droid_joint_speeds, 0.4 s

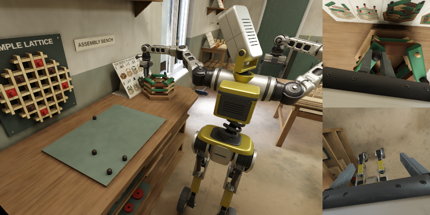R joints 129 39 -99 104 -57 97 -115, 378 -142 295, 0 0 -100, 0 -100 0, 110. L joints 109 38 89 59 72 89 -17, 242 710 168, 0 -1 -100, 99 -17 0, 21. Torso joints 403. Base. Camera -907 -16 632, 78 39 -49, 47 -88 3

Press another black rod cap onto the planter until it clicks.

[0.00, 0.00, 0.00, 0.00, 0.00, 0.00, 0.00, 0.00, -0.02, 0.00, 0.03, 0.01, 0.01, -0.02, 0.00, 0.89, 0.000, 0.000, 0.000, 0.000]
